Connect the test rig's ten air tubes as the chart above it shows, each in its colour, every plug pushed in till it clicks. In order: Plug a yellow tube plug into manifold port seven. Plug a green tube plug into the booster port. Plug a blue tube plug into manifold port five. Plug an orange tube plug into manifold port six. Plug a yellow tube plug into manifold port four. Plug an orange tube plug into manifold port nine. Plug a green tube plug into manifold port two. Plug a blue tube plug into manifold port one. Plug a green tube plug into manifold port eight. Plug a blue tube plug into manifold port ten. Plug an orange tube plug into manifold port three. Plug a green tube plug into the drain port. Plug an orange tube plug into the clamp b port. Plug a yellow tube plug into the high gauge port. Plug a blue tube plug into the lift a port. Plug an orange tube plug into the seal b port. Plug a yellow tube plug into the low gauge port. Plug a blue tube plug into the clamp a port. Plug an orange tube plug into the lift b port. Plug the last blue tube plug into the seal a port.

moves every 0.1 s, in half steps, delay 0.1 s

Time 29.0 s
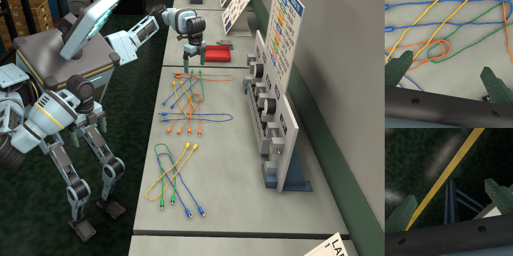C538 R408700488500600500566500575110e355679444 L505692621501600500565499576110e459650682

hold
R500494500 L500494500
R500480500e498482502 L500480500e498484502
R500462500e496464504 L500464500e498468502
R500450500498500498500e496454504 L500452500500500498500e500462502
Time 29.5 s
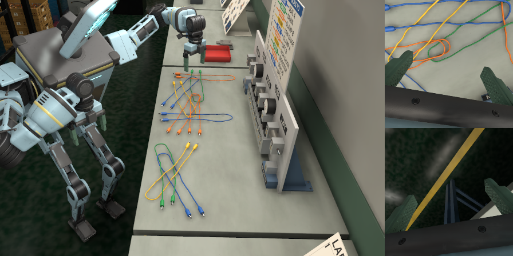C538 R408697488500600500566500575110e355678444 L505689621501600500565499576110e459649682

R500448500e498452506 L500448500e500464502
R500456502e496456504 L500454500e502464502
R500458502e496458506 L500456500e502464502
R500460500e494460506 L500460500e502466502
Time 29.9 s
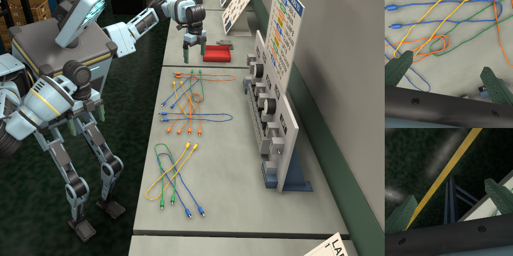C538 R408686488501600499566500575110e355667446 L505678622502600500565499576110e459640682

R500464500e492462507 L500464500e504468502
R500476500502500502500e488468507 L500476500e506472502
R502492498 L502492498500500502500
R500504498 L502504498
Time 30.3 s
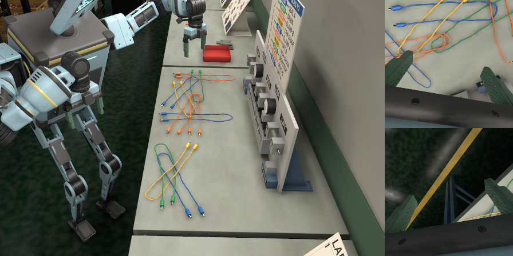C538 R408679488500600500566500575110e353659447 L505671622502600500565499576110e460633683

R500504500
hold
hold
hold
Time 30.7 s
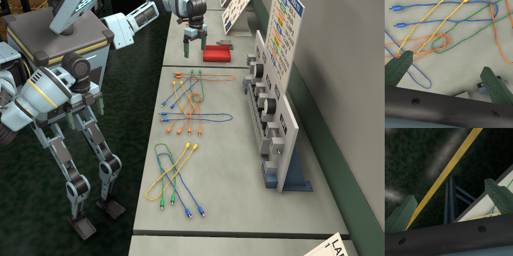C538 R408680488500600500566500575110e353659447 L505672621501600500565499576110e461633682

B503501506
B507503517
B512505530
B516507541
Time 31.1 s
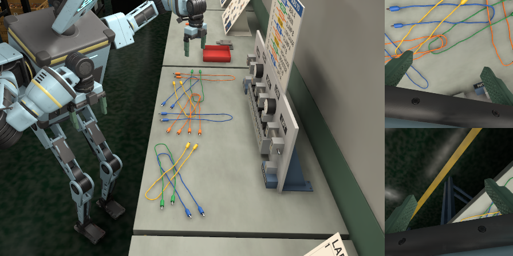C538 R413680489500600500564500577110e357659447 L506672626501600500563499578110e460633684

B521509551
B524510559
B527512566
B528513572
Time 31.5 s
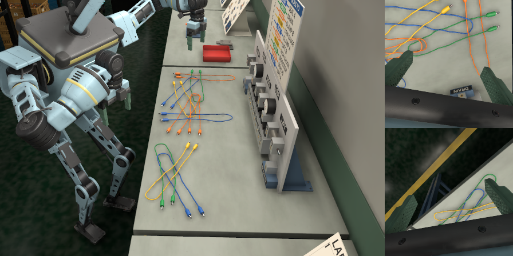C538 R437680497500600500550500586110e387659446 L507672647501600500549499587110e453633696

L500500502 B530514575
B530514577
B530514575
B529514573
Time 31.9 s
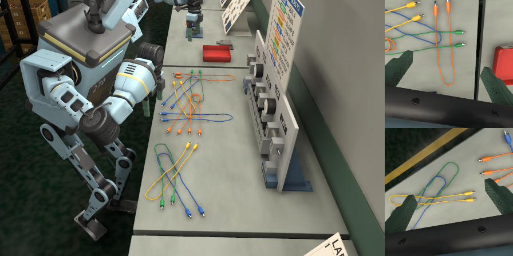C538 R469680514500600500529500596110e431659453 L503672676501600500528500596110e438633711

B527513569
B524511562
B522509554
B518507544
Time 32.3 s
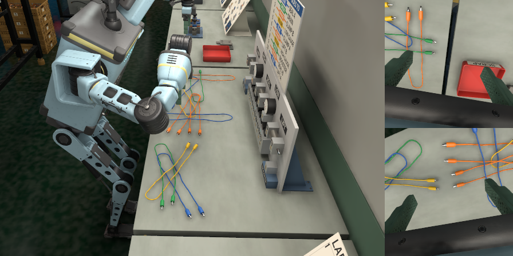C538 R493680536500600500509500600110e469659468 L493672701501600500508500600110e423633723

B513506534
B509504522
B504502510
hold
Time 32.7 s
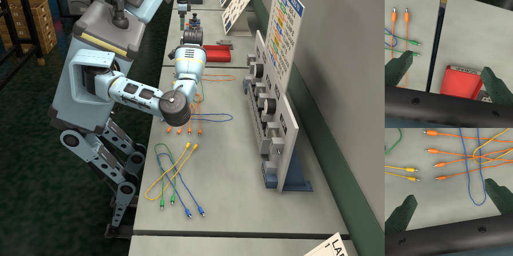C538 R503680547500600500500500600110e488659479 L487672712501600500499500600110e414633727

hold
hold
hold
hold
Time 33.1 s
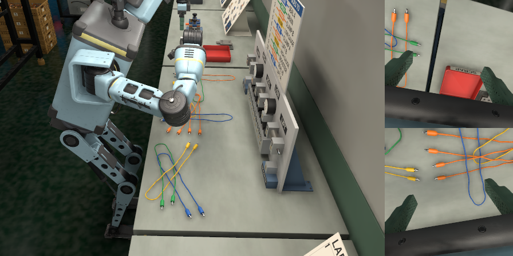C538 R502680547500600500500500600110e488659480 L487672711501600501499499600110e413633727

hold
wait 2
L500502500498502500500
L500504498498506500500
L502506494496510498500
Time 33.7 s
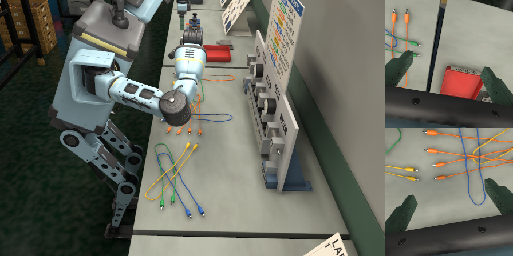C538 R502680547500600500500500600110e488659480 L487672711501600500500500600110e413633727

L501510492492514497500e498524506
L501512488490518497500e500528506
L505514486488522497500e504528506
L507514479486526495500e505536508
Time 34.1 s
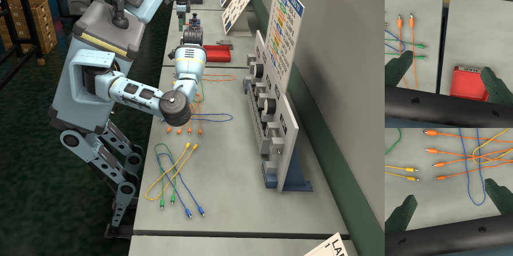C538 R502680547500600500500500600110e488659480 L487675709502600494512506599110e413637728

L510514473485532493500e511540507
L512516467485538493500e516536505
L515514463485540491500e520538505
L519508459487542489500e526538504
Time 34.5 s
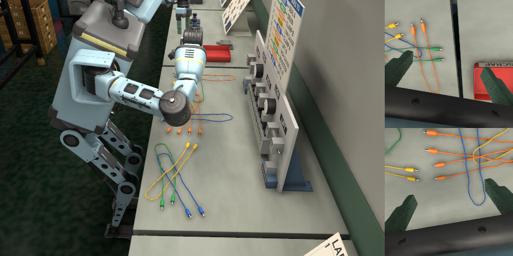C538 R502680547500600500500500600110e488659480 L490678703504598482538516591110e415645730

L521506454487546489500
L523504450487548487500
Re500500498 L524500446489550487500e540526497
L522496444491550487500e544520497
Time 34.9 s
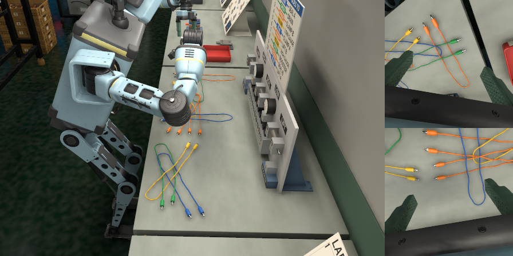C538 R502680547500600500500500600110e488659480 L495679693505596471568518571110e422653730

L524490442493552484500e546514495
L520490446495548484500e544508493
L519488451497544486500e543502491
L515486453499542486500e539498491
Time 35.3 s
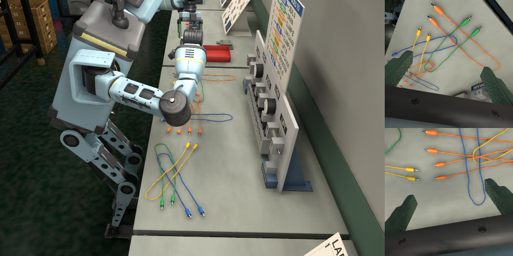C538 R502680547500600500500500600110e488659480 L499677681503594466591512540110e432656729

L511484457499538488500e533494492
L509486463499534490500e529492492
L508488471501528492500e526490492
L506492477501522492500e522494492
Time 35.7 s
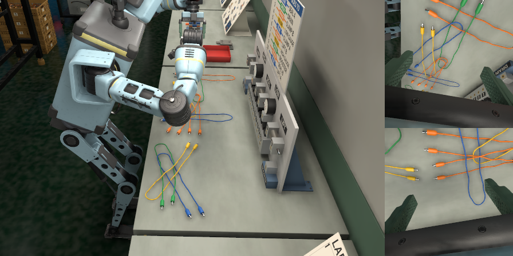C538 R502680547500600500500500600110e488659480 L502674672501594465599504513110e440655727

L505492484502516494500e516496495
L501494490500510496500e506494498
L500498496
L500500498500500500500
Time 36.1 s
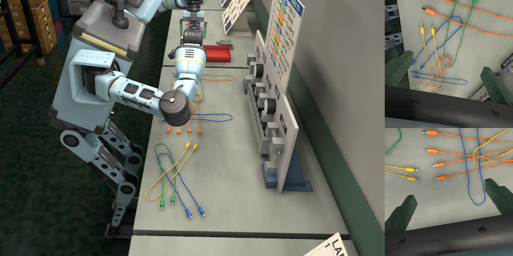C538 R502679547500600500500500600110e488659480 L503672669501594466600500502110e443654725

hold
hold
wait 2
R498500502502500502500
R494502504504502504500
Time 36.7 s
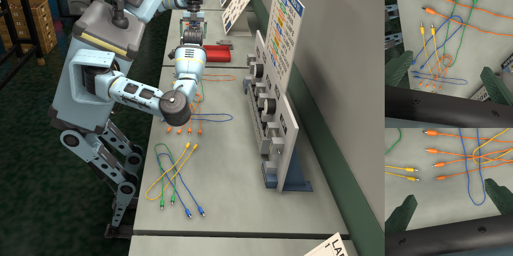C538 R502680547500600500500500600110e488659480 L503673669501594466600500502110e444654725

R490502507506504506500
R487502509511506507500e493498488
R483502511513508511500e491496485
R479500514515510515500e491498485
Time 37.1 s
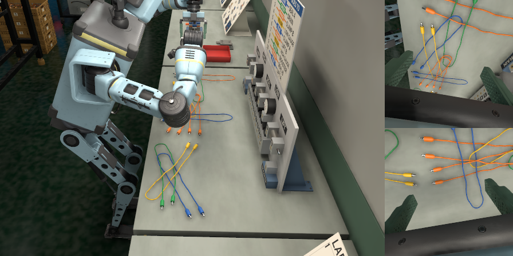C538 R500680548496600505503495600110e487659479 L503673669501594466600500502110e444654725

R475498518517512517500e491502485
R472496522520516521500e489502483
R468492524522518525500e486502479
R466488525524520526500e484504477
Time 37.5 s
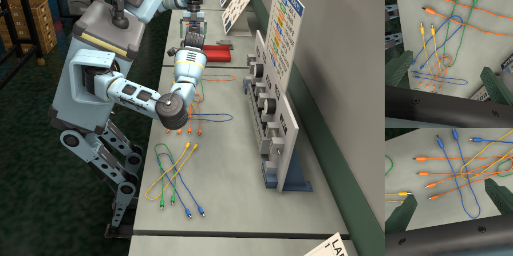C538 R495680552485597519514483598110e485659475 L503672669501594466600500502110e444654725

R464482527526524530500e480504471
R462472531529526534500e478502472
R464464531529528538500e478502472
R468456530529532544500e476502470
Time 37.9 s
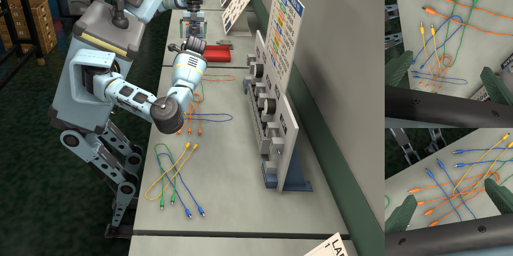C538 R487675558470586541536470588110e481659470 L503672669501594466600500502110e444654725

R474448530529536548500e474504470
R480436528530538552500e472502472
R488428525530538558500e468502466
R499420520530540562500e466502466
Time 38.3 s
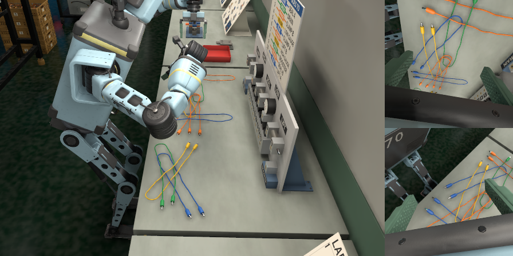C538 R481664565458560568568471567110e476660463 L503672669501594466600500502110e444654725

R515416515529544566500e466504468
R528412506529546570500e459502465
R544412497531546574500e460500469
R561414486532546578500e458500469
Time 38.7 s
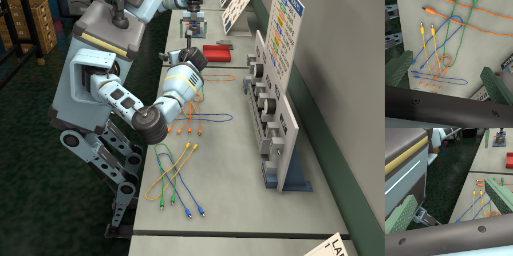C538 R484646568464522591593500537110e468660456 L503673669501594466600500502110e444654725

R576424472532546582500e458500473
R589434460532546586500e456500473
R600448447534546590500e454496473
R607464432534546590500
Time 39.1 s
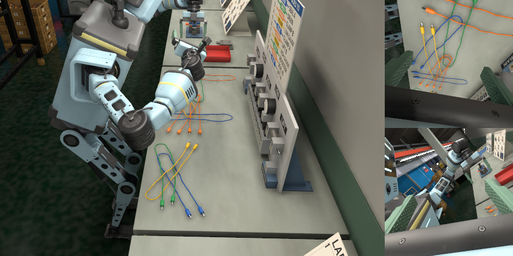C538 R500629562497486599585552510110e458659449 L503673669501594466600500502110e443654725

R610486418536546590500
R608502412536546584500
R604510414533546572500
R599514423526546558500
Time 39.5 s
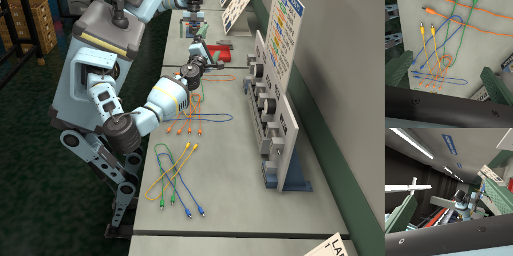C538 R524625545544473586537592510110e449659444 L503673669501594466600500502110e443653725

R591524429518544553500e500492500
R580534434510542549500e506498502
R566548439506538550500e508496503
R552556442502534550500e508492503
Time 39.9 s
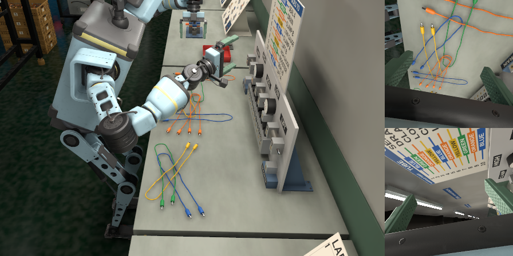C538 R543630529578488562501598519110e447657444 L503673669501594466600500502110e444654725

R536564447500528552500e508494503
R519574455498522554500e508498503
R501572460496518554500e508498503
R488570467494514555500
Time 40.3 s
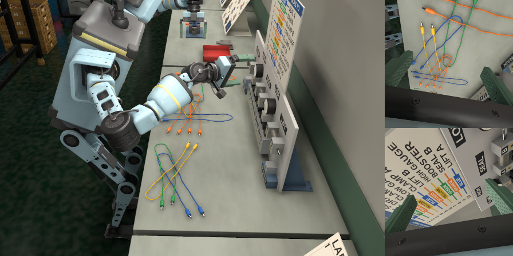C538 R551644517588520544467592523110e449656444 L503673669501594466600500502110e444654725

R474570472494510553500
R464564474494506551500
R454560477494504551500
R447552482493500549500
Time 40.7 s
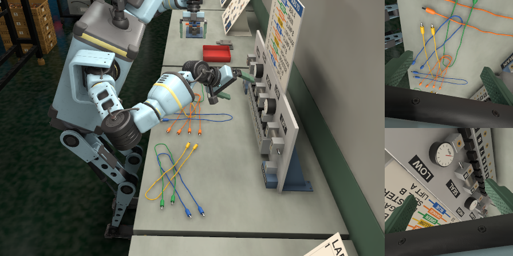C538 R546659511575555536436573524110e450655445 L503672669501594466600500502110e444654725

R443544488493496545500
R439536490493494543500
R439530490493492541500
R439522490495490538500
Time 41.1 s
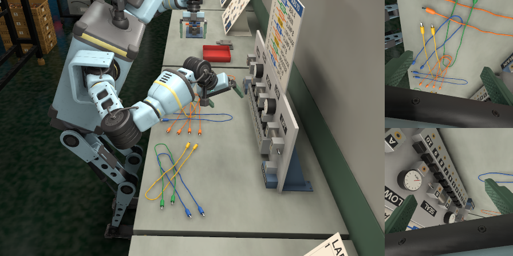C538 R533669508551579534414547519110e450654445 L503673669501594466600500502110e444654725

R441516492496490534500
R445510494496488530500
R449506494496488528500
R453502493498488524500
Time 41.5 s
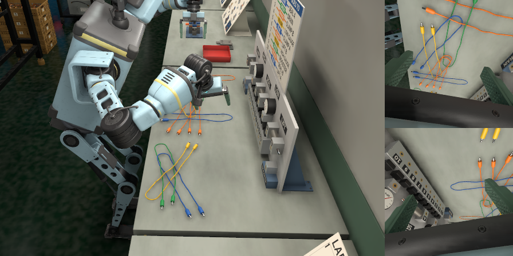C538 R520673506526590535403524511110e450653445 L503673669501594466600500502110e444654725

R457500493497490520500
R462500495497490518500
R470498496499492516500
R478498496499494512500
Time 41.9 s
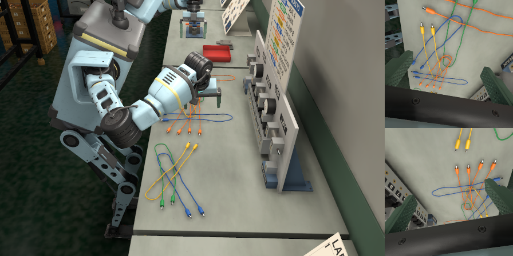C538 R510673505508593535400508502110e450653445 L503673669501594466600500502110e444654725

R482498495499494510500
R488498497
R494498500500498502500
R498500500
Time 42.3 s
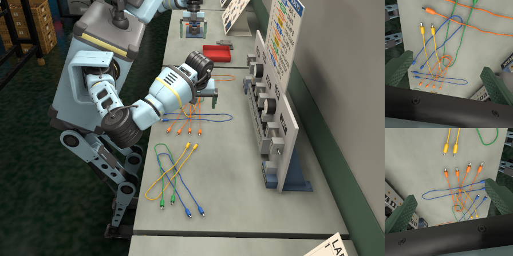C538 R506672504500594534400501498110e450653445 L503673669501594466600500502110e444654725

hold
hold
R498514502500504502495
R496530506502508502479
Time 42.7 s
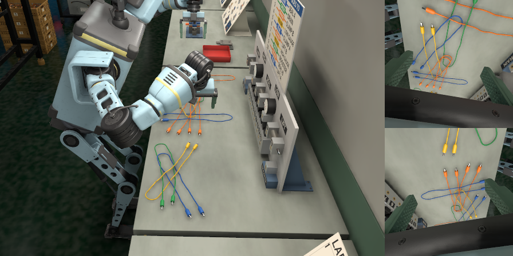C538 R506673504500594534400500498110e450653445 L503673669501594466600500502110e444654725

R493552511506512502500
R487572515508516499480
R485588517510520499500
R485594519512524499478
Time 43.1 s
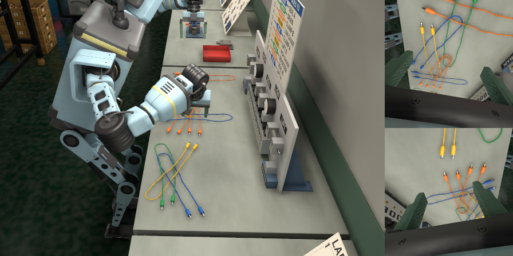C538 R504686507503592538400500509071e445656443 L503673669501594466600500502110e444654725

R485596519512524497500
R485596519512524497481
R487590517510522497500
R487580515508520497493
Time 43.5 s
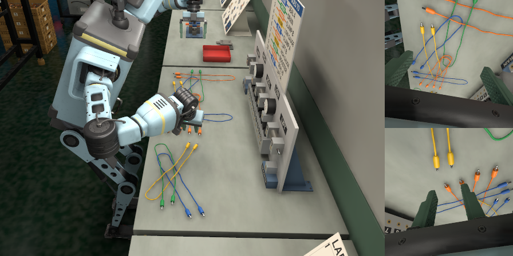C538 R501707511511589544404499527038e435660440 L503672669501594466600500502110e444654725

R491558513506514498500
R495536508506510498500
R498518504
hold
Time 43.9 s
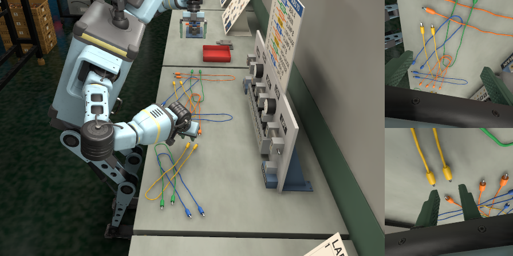C538 R500718513518587547407500536032e432661439 L503673669501594466600500502110e444654725

hold
hold
R498506500
R498516500500498500496
R496526500500496500500
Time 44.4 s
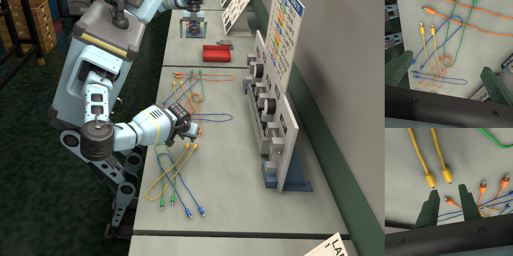C538 R499720513518587547407500536032e431661439 L503673669501594466600500502110e444654725

R496532502
R496532502
R498528500
R500520500
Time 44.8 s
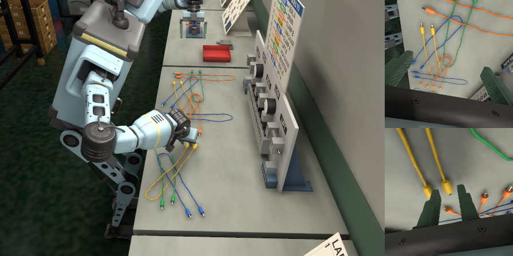C538 R499726513517587547406500534028e432663439 L503673669501594466600500502110e444654725

R500512500500500500497
R502506500
R502502498500500500473
hold
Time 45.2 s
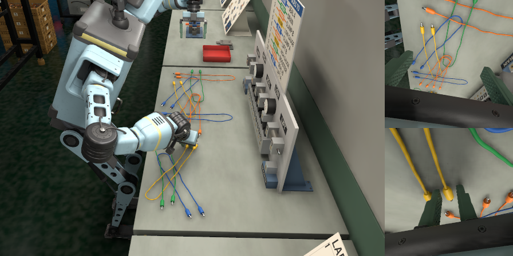C538 R499729513517587547406500534018e433664440 L503673669501594466600500502110e444654725

hold
hold
R500496502
R504480502498502500500
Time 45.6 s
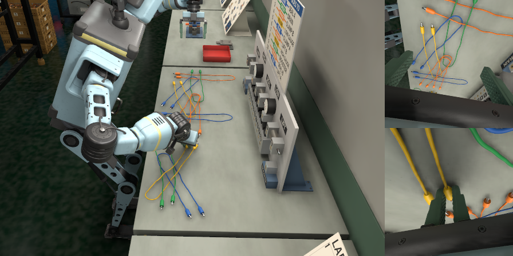C538 R499729513517587547406500534012e433664440 L503673669501594466600500502110e444654725

R510462503498506500500
R525450508500516500500e510490501
R541448515500528500500e524492504
R568452523500544500500
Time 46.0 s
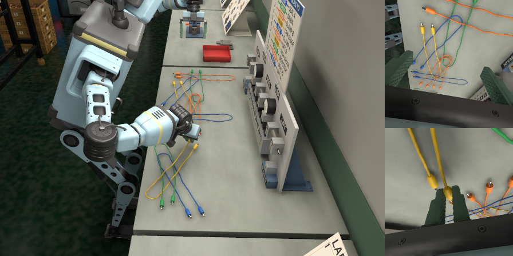C538 R503720514521587545410500543012e434663440 L503672669501594466600500502110e444654725

R588460532500560500500
R601468537500570500500
R607474536500574500500
R609476536500576498500
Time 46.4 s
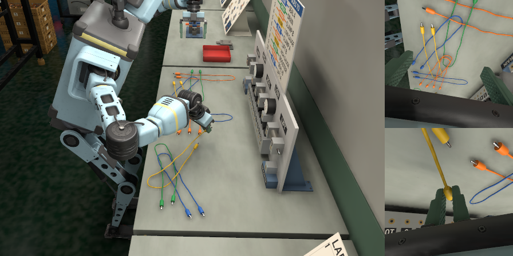C538 R522712521538587531438499578012e449666445 L503673669501594466600500502110e444654725

R609478534500574498500e608512575
R604488529500564498500e596506577
R598500523500550500500e577506573
R587512516500534500500 L500500500
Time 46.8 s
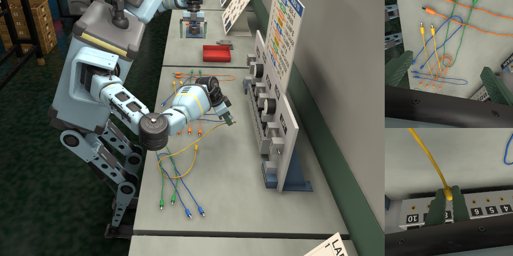C538 R545708528549587508483500599012e471669460 L503673669501594466600500502110e444654725

R577516511500522498500
R561518506500514500500
R544514503500510500500
R526510502
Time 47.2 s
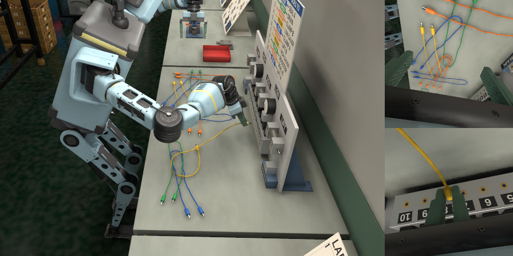C538 R561711530549587501499500600012e482671473 L503673669501594466600500502110e444654725

R512506501
R504502500
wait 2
R500500500500502500500
R500502502
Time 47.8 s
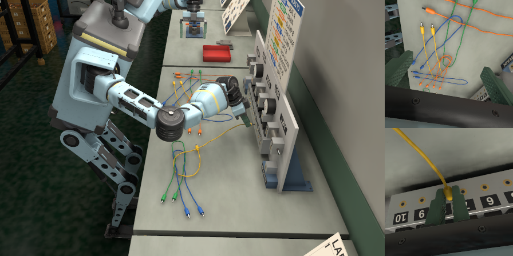C538 R563712530550587500501500600012e484671475 L503672669501594466600500502110e444654725

R500504506
R501506508
R503506508
R503506508
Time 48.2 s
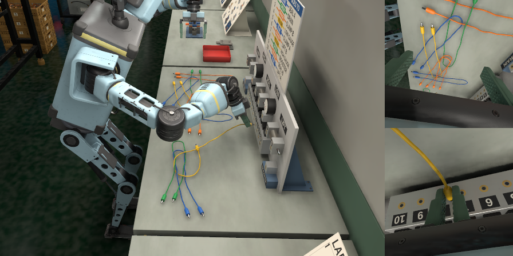C538 R564713531550587499502500600012e484672476 L503672669501594466600500502110e444654725

R501506510
R501508510
R501508508
R501506508
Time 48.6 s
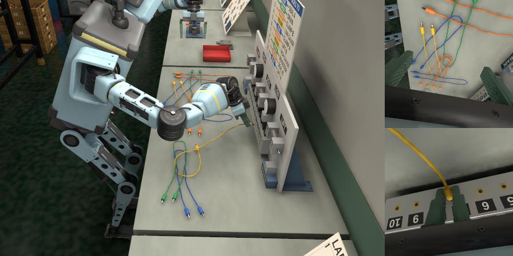C538 R564714533550587499502500600012e485673478 L503672669501594466600500502110e444654725

R503506510
R503508510
R503508508
R504504504
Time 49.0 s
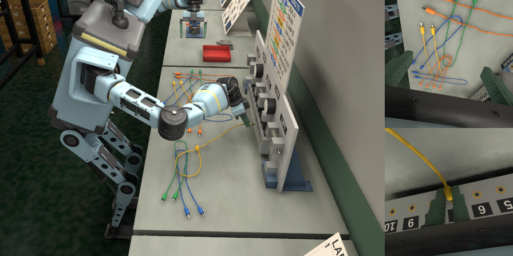C538 R564716535550587499502500600012e486673479 L503672669501594466600500502110e444654725

R506502504
R508500501
R510500501
R512500501
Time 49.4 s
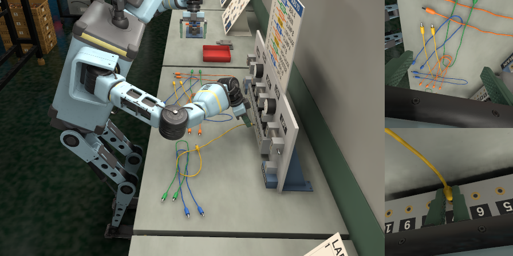C538 R566717536550587499502500600012e486674481 L503672669501594466600500502110e444654725

R512500499
R514502499
R516502499500500500500e507492508
R514502499
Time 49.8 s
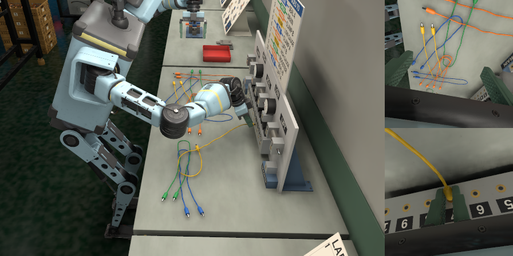C538 R568716536549587500502500600012e487674482 L502672669501594466600500502110e444654725

R518502499
R522502498
R522502498
R502502500500500500500
